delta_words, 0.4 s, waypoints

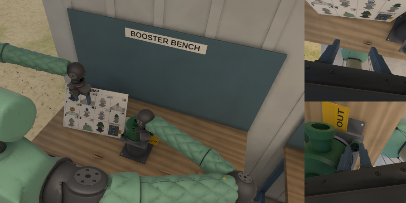R -8 1055 772, -4 99 9, 11 10 -99, 18. L -353 935 946, 0 100 0, 94 0 -35, 68. Base. Camera 1997, 3 70 71, 100 -4 0

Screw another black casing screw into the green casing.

R up 1 tipaway 2 ccw 51 tipright 5 L right 0 B500500500
